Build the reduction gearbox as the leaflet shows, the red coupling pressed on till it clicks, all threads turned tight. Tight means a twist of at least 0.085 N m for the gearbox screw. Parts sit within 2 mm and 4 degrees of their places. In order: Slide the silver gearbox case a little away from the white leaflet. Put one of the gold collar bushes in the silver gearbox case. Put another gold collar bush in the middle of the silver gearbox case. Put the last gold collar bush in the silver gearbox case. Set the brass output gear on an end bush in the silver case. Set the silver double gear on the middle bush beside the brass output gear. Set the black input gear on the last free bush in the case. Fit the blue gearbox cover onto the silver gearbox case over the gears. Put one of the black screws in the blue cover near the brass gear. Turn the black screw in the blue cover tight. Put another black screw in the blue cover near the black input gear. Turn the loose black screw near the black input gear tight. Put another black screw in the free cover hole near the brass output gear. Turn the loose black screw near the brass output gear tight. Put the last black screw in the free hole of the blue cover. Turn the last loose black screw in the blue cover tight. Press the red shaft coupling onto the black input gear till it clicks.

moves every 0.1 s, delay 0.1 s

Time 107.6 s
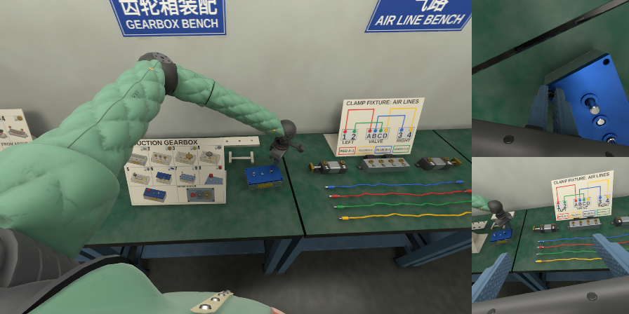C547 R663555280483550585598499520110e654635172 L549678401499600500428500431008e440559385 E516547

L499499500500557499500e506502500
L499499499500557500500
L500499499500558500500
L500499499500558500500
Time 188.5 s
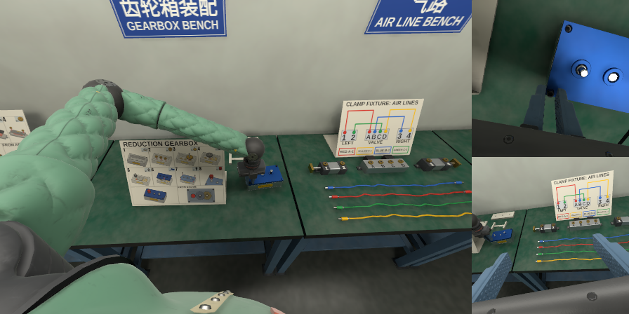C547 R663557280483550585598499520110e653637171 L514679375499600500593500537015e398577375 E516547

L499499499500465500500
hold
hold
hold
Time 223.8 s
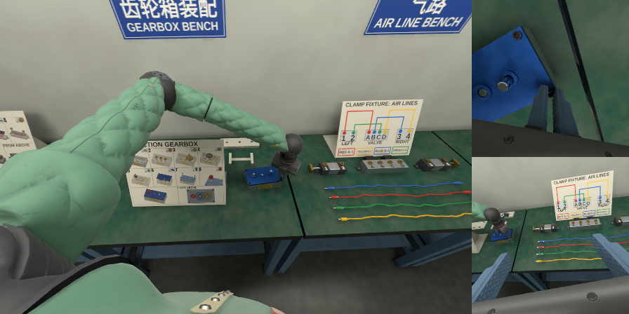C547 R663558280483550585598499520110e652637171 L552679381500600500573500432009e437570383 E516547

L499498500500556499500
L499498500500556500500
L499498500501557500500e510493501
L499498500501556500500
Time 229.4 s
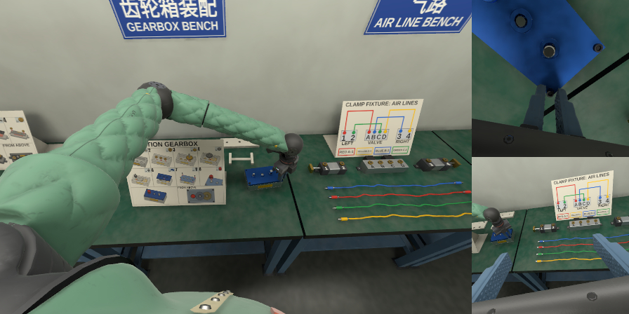C547 R663558280483550585598499520110e652637171 L552679381500600500561500579015e433580381 E516547

L499498500500467500500
hold
hold
L499499499500500500485
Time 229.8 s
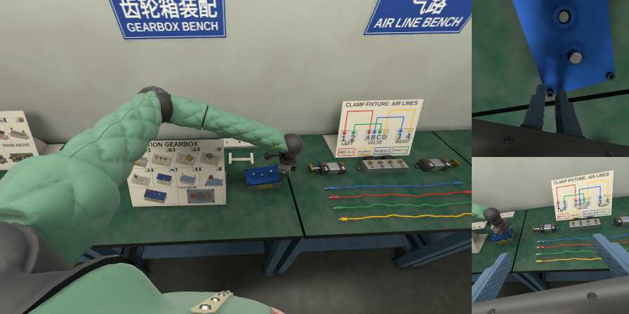C547 R663558280483550585598499520110e652637171 L552679381500600500535500594015e432582381 E516547

hold
hold
hold
hold
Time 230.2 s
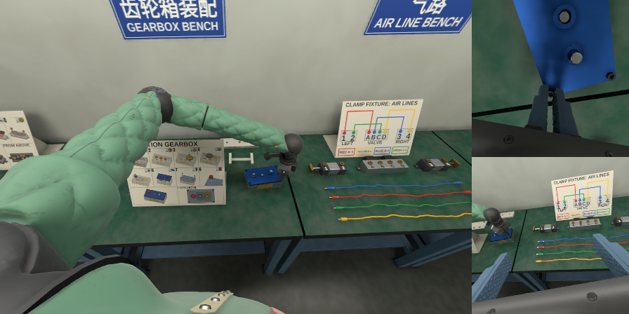C547 R663558280483550585598499520110e652637171 L552679381500600500535500594008e432582381 E516547

L499499499500515500500
L499499499500538500500e508492502
L499499499500554500500
L499499499500558500500
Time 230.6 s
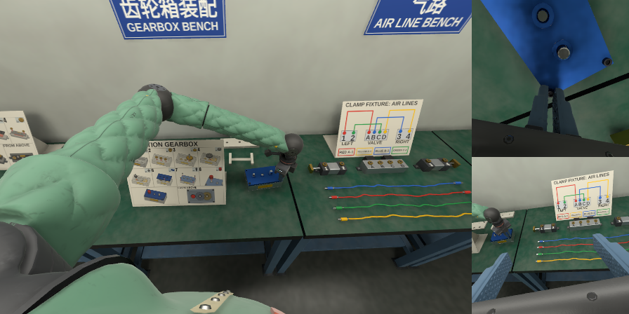C547 R663558280483550585598499520110e652637171 L552680381500600500573500568008e434579382 E516547

L499499499500558500500e510488503
L499499499500558499500
L499499499500557500500
L499499500500555500500e511490502
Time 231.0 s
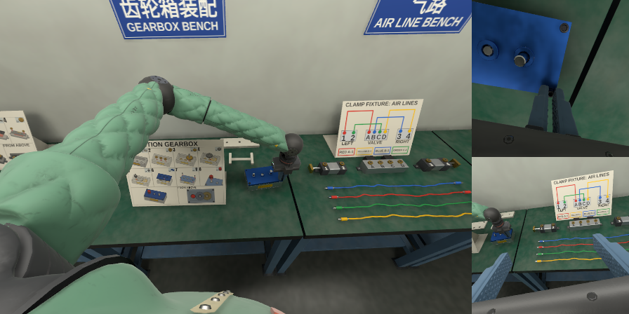C547 R663558280483550585598499520110e652637171 L552679381500600500600500502008e435574383 E516547

L499499500500556500500
L499499500501557499500
L499499500501556499500
L499499500500555500500e510492501
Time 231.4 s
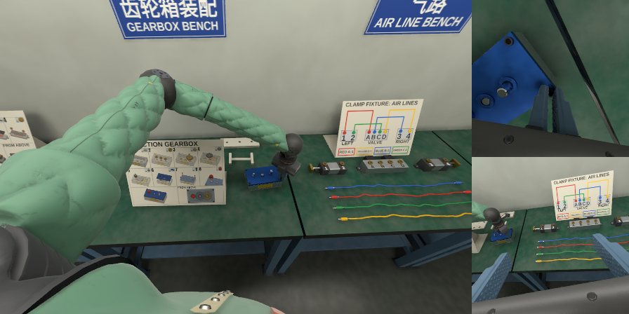C547 R663557280483550585598499520110e652637171 L552679381500600500564500423008e437569384 E516547

L499499499500557500500
L499499499500557500500
L499499499500556500500e509493501
L499499499500555500500
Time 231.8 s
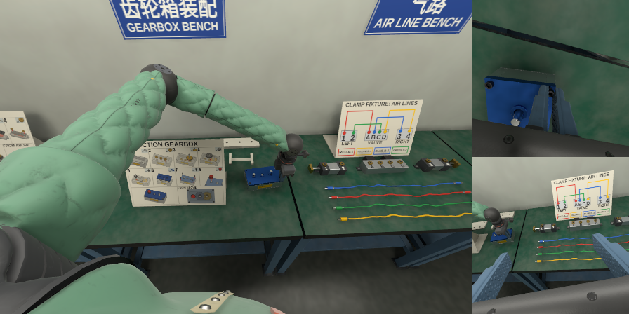C547 R663558280483550585598499520110e652637171 L552679381500600500487500401008e440565384 E516547

L499499499501556500500
L499499499500556500500
L499499499500557500500e509496500
L499499499500555500500
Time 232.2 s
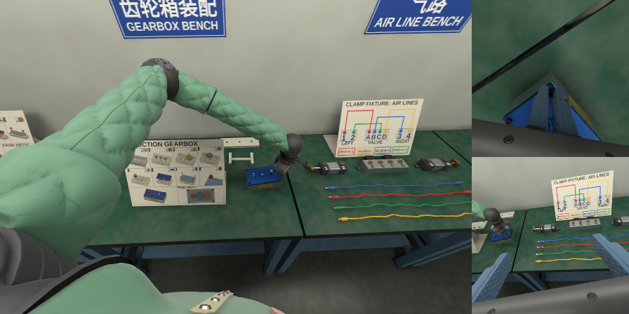C547 R663557280483550585598499520110e653637171 L552679381500600500425500434008e441562384 E516547

L499499499500556500500e509496500
L499499499500556500500
L499499499500556500500e510497500
L499499499500556500500
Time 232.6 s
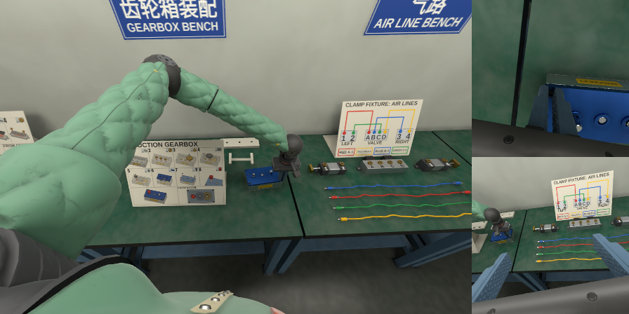C547 R663558280483550585598499520110e652637171 L552680381500600500402500518008e443559384 E516547

L499499499500556500500
L499499499500557500500e507496500
L499499499500556500500
L499499499500557500500
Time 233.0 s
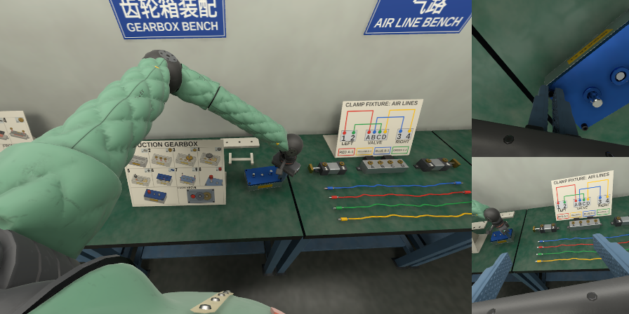C547 R663558280483550585598499520110e652637171 L552679381500600500437500577008e444557384 E516547

L498499499500550500500
L498499499500529500500
hold
hold
